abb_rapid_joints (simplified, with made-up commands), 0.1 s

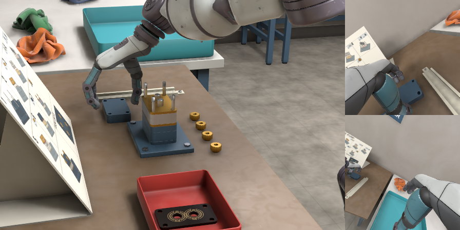R joints 29 106 -4 127 85 -58 42, 545 -429 444, 0 0 -100, 100 0 0, 119, tips 21 -14 152, 30 130 154, 6 130 155. L joints 89 25 -98 86 34 -66 85, 799 9 43, 2 0 -100, -99 -11 -2, 77, tips 21 -9 153, 34 -107 155, 9 -107 155. Torso joints 524. Camera 837 1342 585, -12 -91 -40, -99 13 1
T_ROB_R: MoveAbsJ [29.3,106.1,-3.7,127.1,84.6,-58.3,41.7], v10, fine, tool0;
T_ROB_R: g_MoveTo 119.0;
T_ROB_R: Set_thumb [21.3,-13.5,151.9];
T_ROB_R: Set_index [30.0,129.6,153.6];
T_ROB_R: Set_middle [5.7,130.3,154.5];
T_ROB_L: MoveAbsJ [88.5,25.3,-97.6,86.4,34.3,-65.5,85.2], v10, fine, tool0;
T_ROB_L: g_MoveTo 77.2;
T_ROB_L: Set_thumb [21.0,-9.0,153.3];
T_ROB_L: Set_index [33.8,-106.7,154.6];
T_ROB_L: Set_middle [9.4,-106.7,154.6];
Set_torso [523.7];

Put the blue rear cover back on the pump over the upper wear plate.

T_ROB_L: MoveAbsJ [87.2,25.0,-97.8,85.4,33.0,-64.6,85.6], v150, fine, tool0;
T_ROB_L: g_MoveTo 72.1;
T_ROB_L: Set_thumb [21.0,-12.5,153.3];
T_ROB_L: Set_index [33.8,-103.2,154.6];
T_ROB_L: Set_middle [9.4,-103.2,154.6];
